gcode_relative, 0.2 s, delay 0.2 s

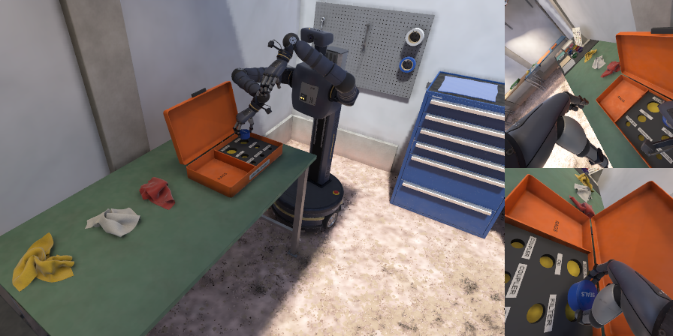R 587 -62 916, -4 -14 -99, 96 -30 0, 53, tips 15 9 124, 24 77 125, 6 77 125, -10 43 56, -22 42 51. L 597 128 1217, 0 0 -100, -100 0 0, 96, tips 15 12 123, 21 -106 124, 4 -106 125, -13 -107 122, -28 -104 102. Base. Camera 1666 1096 1803, -57 -58 -58, -71 70 1

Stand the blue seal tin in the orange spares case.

T1 G91 G1 X27.7 Y-0.4 Z-6.5 A0.0 B0.0 C0.0 S37.9
